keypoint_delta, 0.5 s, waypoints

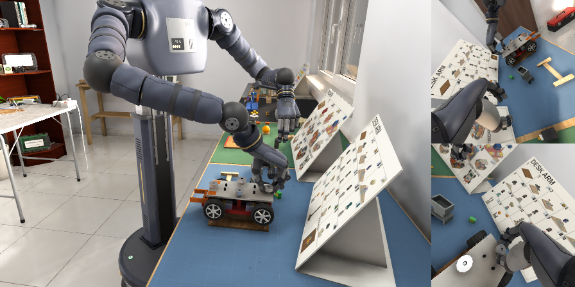R 138 362 690, -1 100 0, 98 1 18, 17, tips 15 32 123, 24 63 125, 6 63 124, -10 41 58, -21 40 53. L 232 321 988, 0 100 0, 7 0 100, 37, tips 14 -20 125, 23 -73 125, 7 -73 125, -10 -40 66, -21 -39 59. Base. Camera 1216, 0 33 94, 100 0 0

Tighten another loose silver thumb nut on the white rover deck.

R500501502518500518484500484t503520493i498489497m499492497r500503497l500501499 L500500500500500504500500496t500500500r500500500l500500500 B500500500
